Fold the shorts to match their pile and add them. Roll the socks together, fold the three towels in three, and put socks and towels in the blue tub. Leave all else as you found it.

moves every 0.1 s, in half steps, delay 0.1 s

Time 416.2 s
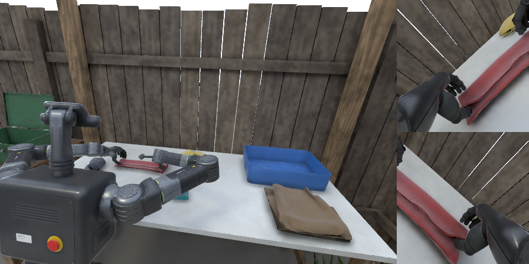C520 R443651505499594535496465594043t515518624i520576625m504576625r487573622l472576609e509602420 L374651514513594533466535413042t515482624i521425625m504425625r488426621l472423610e285610449

R499496493491500501500 L499496493492500503500l500499500
R499496491492500499500 L499496493492500503500
R499496491492500499500 L499496493492500503500
R499498491492500499500 L499496493492500503500
R499496493491500501500 L499496491492500503500
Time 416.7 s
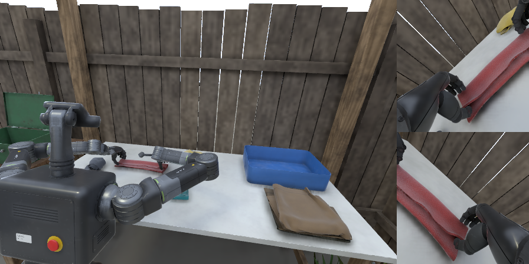C520 R443651503499596527496473596041t515519624i521575625m504576626r487576622l472578609e509600421 L374651512510596525465527410042t515482624i521425625m504425625r487424621l472422610e286608450

R498496488491500501500 L498496488492500503500
R497496486491500501500 L498496484492500503500
R498496480490500498500 L498496480490500504500
R498494478487500499500 L496494479488500504500
R499492482489498500500 L497492481490502504500
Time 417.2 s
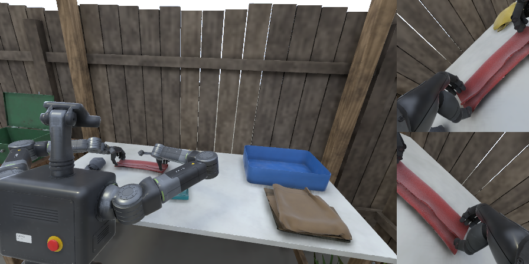C520 R443650500500598519496481598041t515519624i521575625m504576626r487576622l472578609e509598420 L373650508507598517464519409042t515482624i521425625m504425625r487424621l472422610e286606450

R499490487491496501500e498484499 L497490486492502503500
R499484491494496500500 L499484491495504502500
R500480494496496498500 L499480493495504502500
R500472494498496499500 L498472495497504501500
R500468494498494499500 L498468495497506501500e501480498
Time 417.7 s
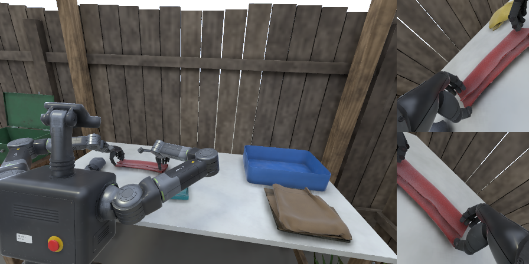C520 R442648497499599513493487599041t515519624i521575625m504576626r487576622l472578609e509595420 L373648506505599512462513409042t515482624i521425625m504425625r487424621l472422610e286604450

R500464496497494501500 L499466497e501478498
R501464498497496501500 L499464497499504502500
R501470498498498499500 L499472497497504501500
R499476497498498499500 L501474498
R499486497
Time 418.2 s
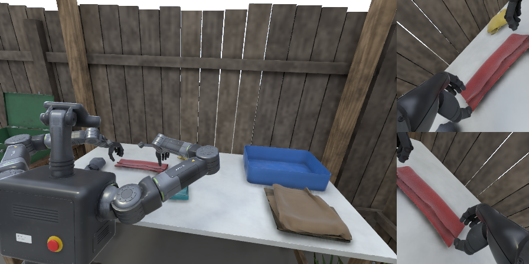C520 R443640496499599511489489599041t515519624i521575625m504576626r487576622l472578609e509591418 L372640505504599510458511410042t515482624i521425625m504425625r487424621l472422610e286600449

L501492498
hold
hold
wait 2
B500495500
B500486500
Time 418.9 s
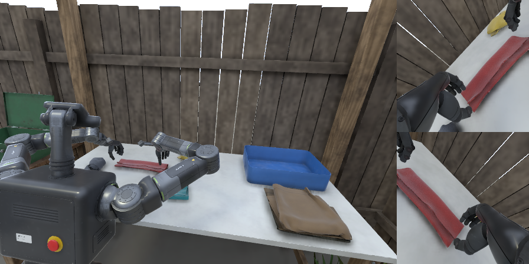C520 R442639496499599510489490599041t515519624i521575625m504576626r487576622l472578609e509591418 L373638505505599509457510410042t515482624i521425625m504425625r487424621l472422610e287599449

B500475501
B500465501
B501456500
B501448500
B501441501
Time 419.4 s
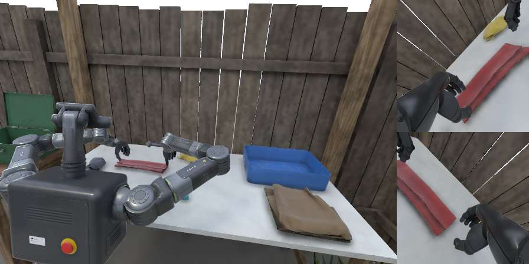C520 R459639494499599510489490599041t515519624i521575625m504576626r487576622l472578609e528591416 L389638503505599509458510410042t515482624i521425625m504425625r487424621l472422610e306599447

B500436501
B500433501
B501430501
B501430501
B501430500
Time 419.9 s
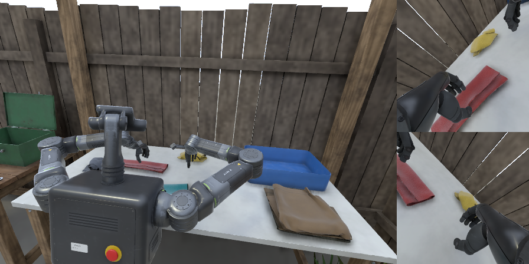C520 R492638490499599510488490599041t515519624i521575625m504576626r487576622l472578609e563591412 L422638499505599509458510410042t515482624i521425625m504425625r487424621l472422610e340599442

B500432500
B501437501
B501442501
L496498498 B501450501
B500458500
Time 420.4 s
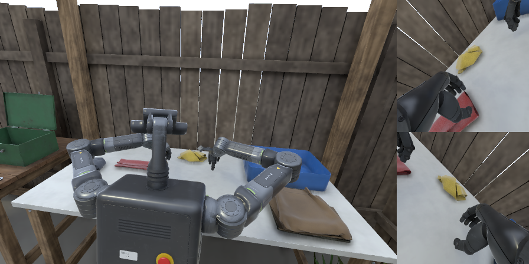C520 R525639487499599510488490599041t515519624i521575625m504576626r487576622l472578609e594591409 L455638495504599509458510410042t515482624i521425625m504425625r487424621l472422610e371599438

B500466500
B500477500
B500487501
hold
hold
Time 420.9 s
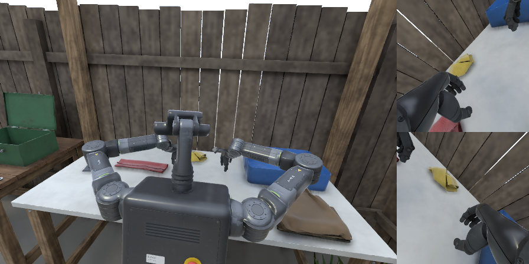C520 R538639485498599510488490599041t515519624i521575625m504576626r487576622l472578609e605591408 L468638493504599509458510410042t515482624i521425625m504425625r487424621l472422610e381599437

hold
hold
hold
R499492508500496500500t500495500i500505500m500505500r500505500l500505500 L497492507500504500500t500505500i500495500m500495500r500495500l500495500
R493486521500490500500 L492486518500510500500
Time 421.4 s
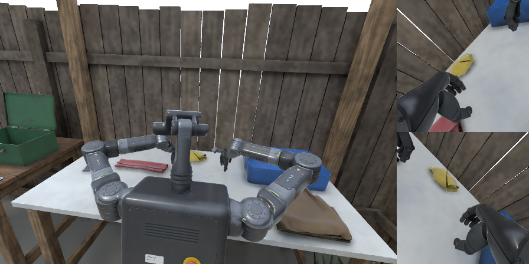C520 R538639485499599510488490599041t515519624i521575625m504576626r487576622l472578609e605591408 L468638493505599509458510410042t515482624i521425625m504425625r487424621l472422610e382599437

R488480534498482499500t500495500 L486480533500514500500
R485478541498478499500 L483478541499518502500
R484472548498476499500 L481472546499522502500
R486470550498474499500 L481470551499524502500
R485470552498474499500 L480468552499524502500
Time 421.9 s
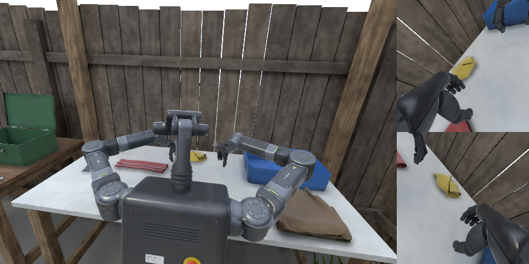C520 R535633496498600508471492595052t515513624i521580625m504581626r487580622l472583609e599590414 L464633503505600507445509417052t515486624i521420625m504420625r487420621l472417610e382598437

R484470554500474500500 L480470552497524501500
R483470556500474500500 L478470552497524501500
R486470555500472500500 L481470551499524502500
R486472550498474499500e446500540 L482470549501524503500
R487472547498476499500 L483472545499522502500
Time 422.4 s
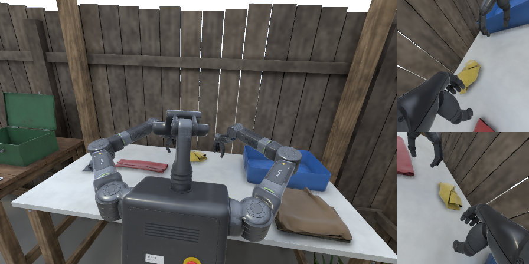C520 R531627510496600505450494586052t515513624i521580625m504581626r487580622l472583609e588591424 L459626517505600504429506430052t515486624i521420625m504420625r487420621l472417610e390598442

R489476537501482498500 L485478535499516502500
R494484526501486498500 L490484524499512502500
R497490512 L495490511
hold
R499498497 L501496498502500501500
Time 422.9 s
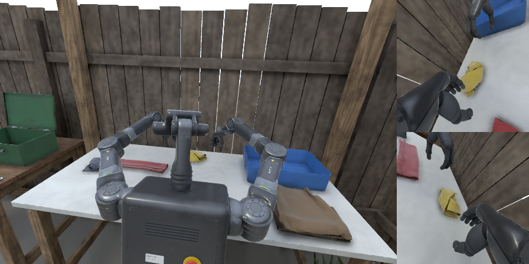C520 R528623517497600504439495579052t515513624i521580625m504581626r487581622l472583609e580590429 L456623524504600503421505439052t515486624i521420625m504420625r487420621l472417610e396597445

hold
L499498497
R504498495499500502500 L503502497501498498500t500498500m500501500r500504500l500504500
R508496492498500504500 L512506498504494495500t501491500i500504500m500502500
R512494486496498505500 L522512498509488493500t500497500i500502500r500502500l500500499e487508495
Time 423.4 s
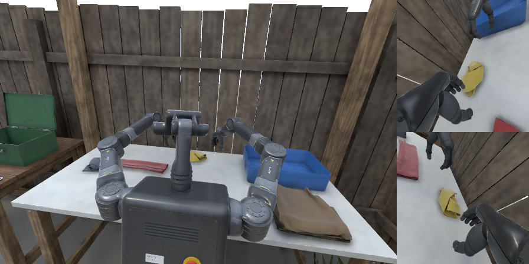C520 R528623517497600504439495579052t515513624i521580625m504581626r487581622l472583609e580591429 L456623524504600503421505438051t515486624i521420625m504420625r487420621l472418610e396597445

R514494482495498507500 L530518500513482490500t500495500i500502500r500501500l500501500e483510493
R518494477492498508500 L535524499514478486500t500488498i500507499m500504499e482514492
R521494476492500510500 L539530501515476485500t500501500i500501500m500502500
R521492476492500510500 L540532504517476485500
R523492475491500511500 L540534504518476484500t500508501
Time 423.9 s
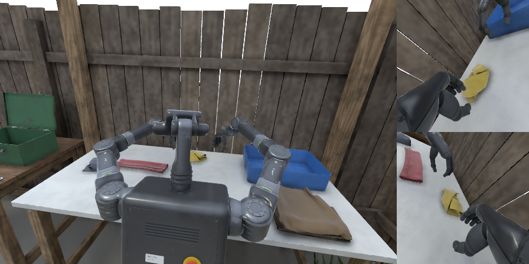C520 R532622513490599498439495579052t515513624i521580625m504581626r487581622l472583609e586592426 L465629526513598517435521427037t515477624i521425625m504424625r487423621l472421609e391601443

R522492474492498510500 L538534503517476485500i500499500
R523494475492498510500 L538536503516476487500
R521494476492498510500 L537536505516478487500
R523494475491498511500 L539538505515480489500
R521494476492498510500 L536540506516480492500
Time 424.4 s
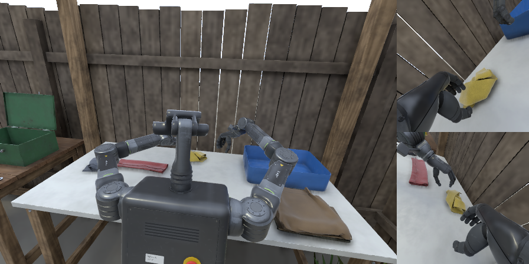C520 R538621507481598491438496579052t515513624i521580625m504581626r487581622l472583609e591594423 L474639528519592533454538420044t515482624i521423625m504423625r487423621l472421610e392608444

R521492476492500510500 L534540508516478494500
R519494475490500509500 L526540511514482493500e530546510
R519494475492498510500 L518538514511488494500e527538509
R517494479492498508500 L512534514508492497500
R512494486495498507500 L506528511503496499500
